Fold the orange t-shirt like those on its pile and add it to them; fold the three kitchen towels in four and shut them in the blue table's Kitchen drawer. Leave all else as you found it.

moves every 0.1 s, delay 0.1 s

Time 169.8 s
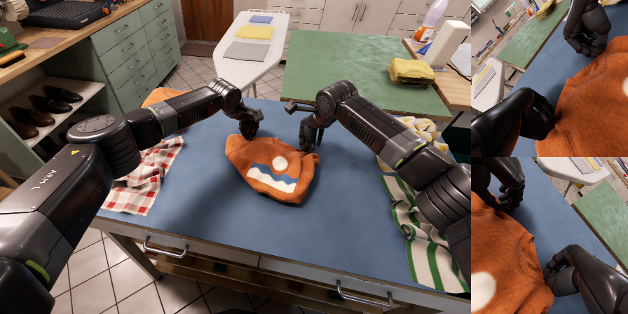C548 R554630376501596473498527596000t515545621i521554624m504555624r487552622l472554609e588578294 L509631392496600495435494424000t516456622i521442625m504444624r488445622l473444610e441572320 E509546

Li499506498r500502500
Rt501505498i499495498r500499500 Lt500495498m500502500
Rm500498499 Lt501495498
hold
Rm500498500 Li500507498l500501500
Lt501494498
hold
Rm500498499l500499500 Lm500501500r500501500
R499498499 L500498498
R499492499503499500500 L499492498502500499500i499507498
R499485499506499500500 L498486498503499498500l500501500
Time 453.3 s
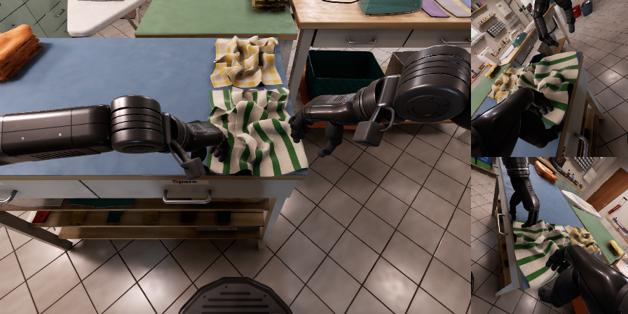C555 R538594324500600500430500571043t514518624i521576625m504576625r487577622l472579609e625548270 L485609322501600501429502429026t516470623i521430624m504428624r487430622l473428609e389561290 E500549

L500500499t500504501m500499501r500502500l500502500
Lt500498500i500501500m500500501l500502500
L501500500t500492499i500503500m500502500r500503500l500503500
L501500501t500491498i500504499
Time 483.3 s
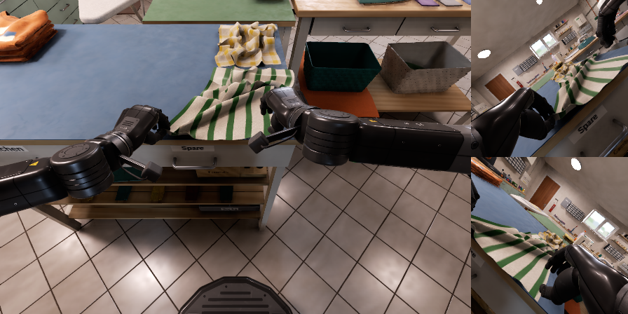C555 R519599345489589544477455586031t515523624i521570626m504570625r487570622l473573609e609566289 L455605342514585551478553418000t514456622i521445625m504444624r488448622l473446609e371569263 E500549

R499507493508500502500
R499508495
R500509498503500501500
R501510499
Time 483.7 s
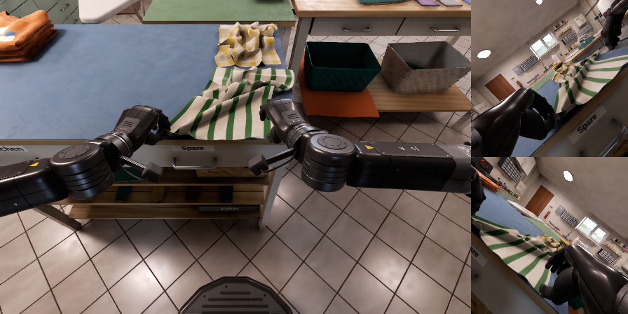C555 R518602343487585551478447582032t515524624i521571626m504570625r487571622l473573609e609571287 L455605342514585551478553418000t514456622i521445625m504444624r488448622l473446609e371569263 E500549

R501513499e500505498
R501514499
R500514499
R500514499
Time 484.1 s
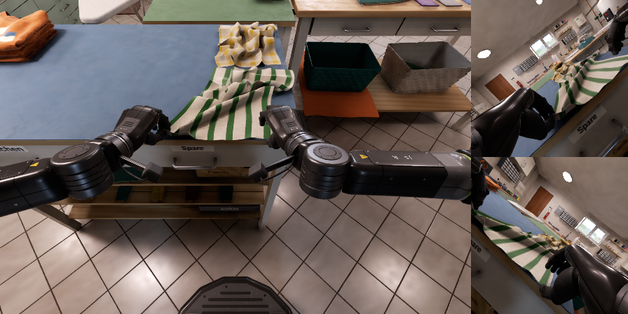C555 R519607343487585552479447582032t515524624i521571626m504570625r487571622l473573609e609574286 L455605342514585551478553418000t514456622i521445625m504444624r488448622l473446609e371570264 E500549

R500512499
R500509499
R500505499
hold
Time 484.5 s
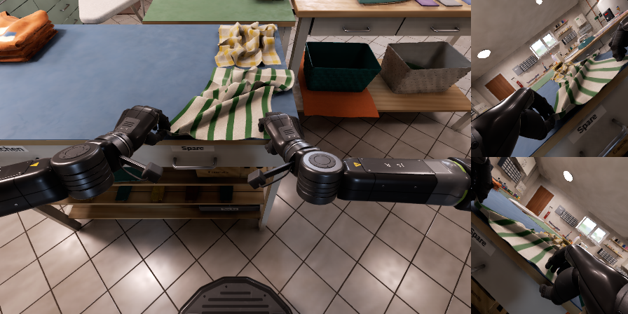C555 R518612343487585552478447582032t515524624i521571626m504570625r487571622l473573609e609576286 L455605342514585551478553418000t514456622i521445625m504444624r488448622l473446609e371570263 E500549

hold
hold
Rt501503500i500498500r500495500l500495500
Rt501507499i500496499m500498500r500494500l500494500
Rt500501500i500499500m500499500r500497500l500497500
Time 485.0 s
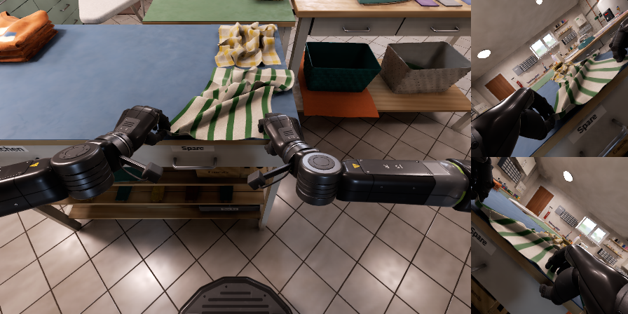C555 R518612343487584552479447582030t515525624i521570626m504571625r487569622l472570609e609576286 L455605342514585551478553418000t514456622i521445625m504444624r488448622l473446609e371570264 E500549

R501500498t500504499i500496499m500498499r500497500l500497500
R501499498t499500500i500498500m500498500r501500500l500501500
R500499497i500499500m500499500r500498500l500499500
R500499497t500504499i500497499m500499500r500499500l500499500
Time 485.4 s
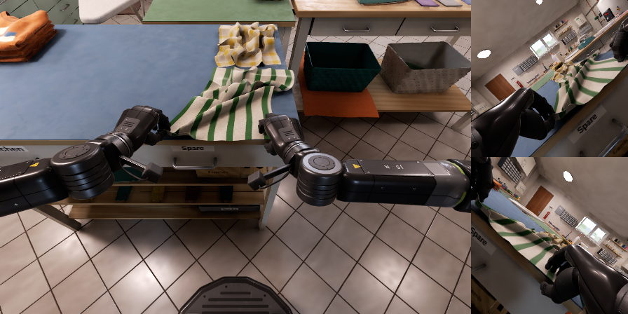C555 R519612343487584552479447582026t515528624i521569625m504570625r488566622l472568609e609576285 L455605342514585551478553418000t514456622i521445625m504444624r488448622l473446609e371570264 E500549

R500499496t500501501i500496500m500496500l500499500
R500498496t500502501i500496500m500495500r500499500l500498500
R500498496i500496500m500495500l500499500
R500498497t500502500i500495500m500494500r500498500l500498500
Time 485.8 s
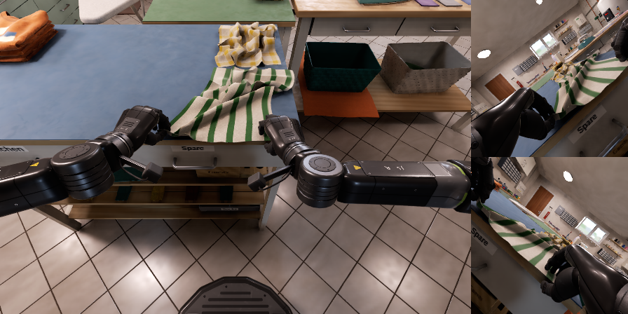C555 R518611341487584552479447582021t515530625i521566625m504567626r487564622l472566609e609576285 L455605342514585551478553418000t514456622i521445625m504444624r488448622l473446609e371570264 E500549

R501498497t500504499i500498500m500499500r500496500l500496500
R501498496t501508498i500496499m500497499r500496500l500496500
R501498496t500500499i500499500m500498499l500498500
R500498496t500502499i500497499m500497499r500497500l500497500
